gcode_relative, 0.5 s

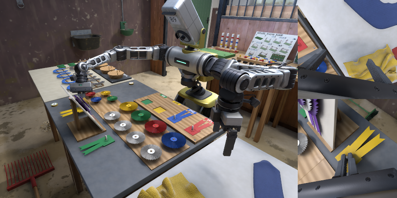R 654 -200 52, 29 48 -83, 86 -52 0, 6. L 410 480 141, 0 0 -100, 64 77 0, 110. Base. Camera 893 721 537, -54 -71 -45, -80 60 0

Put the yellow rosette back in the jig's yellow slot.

T1 G91 G1 X-48.6 Y-21.3 Z41.4 A0.1 B0.2 C13.4 S0.3
